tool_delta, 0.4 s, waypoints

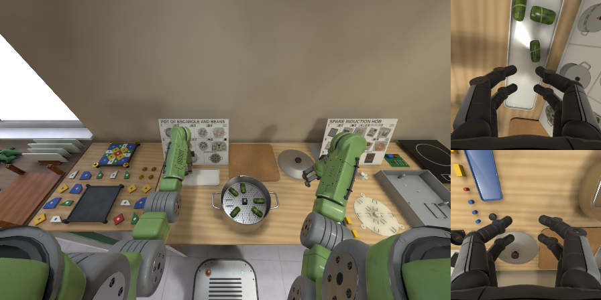R 412 625 343, 0 100 0, -100 0 0, 43, tips 18 -30 146, 18 30 146, -18 30 146, -18 -30 146. L -215 716 478, -6 100 -2, -15 1 99, 30, tips 18 23 146, 18 -23 146, -18 -23 147, -18 23 146. Base. Head 0 49. Camera 827, 0 76 65, 100 0 0

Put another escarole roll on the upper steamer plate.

R500500500500500500501t500500500i500501500m500501500r500500500 L527522520500501489501t500500500i500501500m500500500r500500500 B500500500 E499500
